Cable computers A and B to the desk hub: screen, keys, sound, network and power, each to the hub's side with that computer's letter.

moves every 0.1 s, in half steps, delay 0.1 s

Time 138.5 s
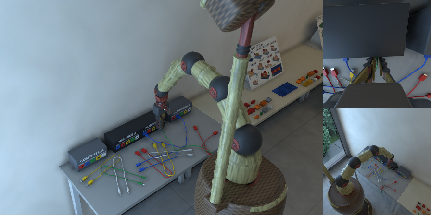C537 R506846651500600500576500565009e540697590

R496494506
R490494513
hold
R492496512
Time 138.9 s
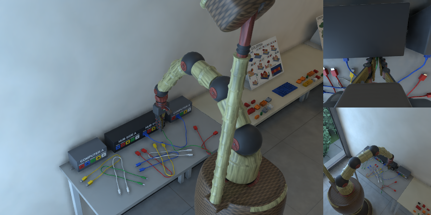C537 R506846651501600499576500564009e540697591

R496496506
R501496502503500503510
R502496499503500501507
R504496498
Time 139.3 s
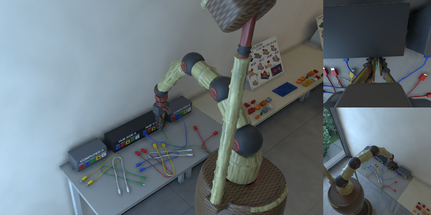C537 R506846651501600499576500565009e540697591

hold
R505492496
R507472497501504502500
R509448496501508502500
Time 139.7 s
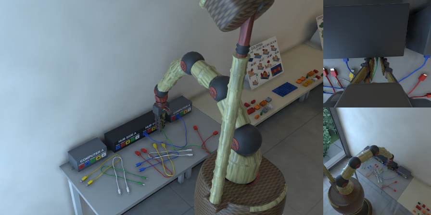C537 R506846651501600500576500565017e540696590

R517418499501518502500
R525398498500530500500
R535388500500538500500
R543392499497540499515
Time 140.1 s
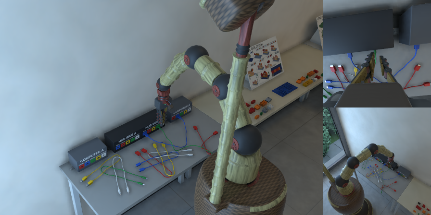C537 R509832651500600501583500555016e544685587

R565418498497540499500
R588448496497540499500
R609478494498540501500
R618490496500540500500
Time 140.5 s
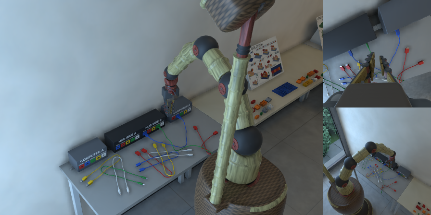C537 R521816650500600500595500530016e553672582

R623498496500540500500
R622498495499540498500
R620496495499540498500
R619498494499538498500
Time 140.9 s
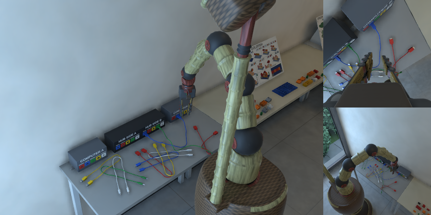C537 R545815650499600500600501503031e566667582

R620498495499538498500
R619498494499540498500
R616500495501540497500
R609510494502540499500
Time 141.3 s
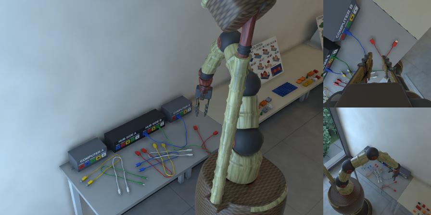C537 R569815649499600500597501475031e579665582

R589536494500540500500
R564562496499540498500
R536588497499538498500
R517596499501534497500
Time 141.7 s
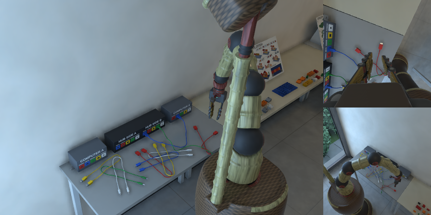C537 R587822649499600500586501449031e589668586

R509586496502528499500
R505564496502522499500
R503532497502514499500
hold
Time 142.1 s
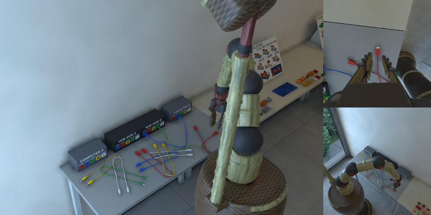C537 R590839649500600499574500433031e590680593

hold
R497496497
hold
R499498498
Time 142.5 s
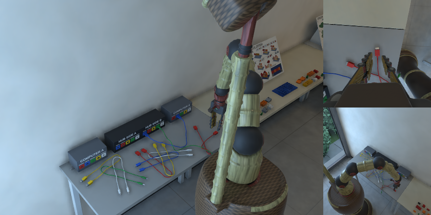C537 R590841649500600500572500431031e590682594

R499500498
R498512496
R498526495
R498538495
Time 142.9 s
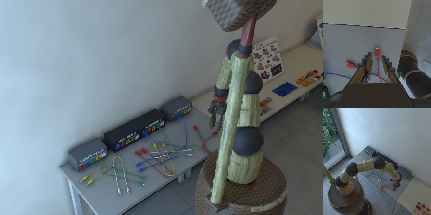C537 R590842649500600500572500431031e590682594

R498542496
R500536496
R501524497
hold
